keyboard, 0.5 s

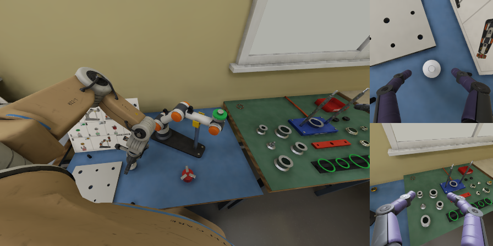R 520 215 248, 21 51 83, 97 0 -25, 66, tips 0 -42 146, 0 41 147. L -283 615 291, -42 90 7, 15 0 99, 84, tips 0 51 146, 0 -50 147. Base. Head 24 47. Camera 663, 0 73 68, 100 0 0

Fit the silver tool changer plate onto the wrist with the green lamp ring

L> a6 f22 x16 thumb 0 5 0
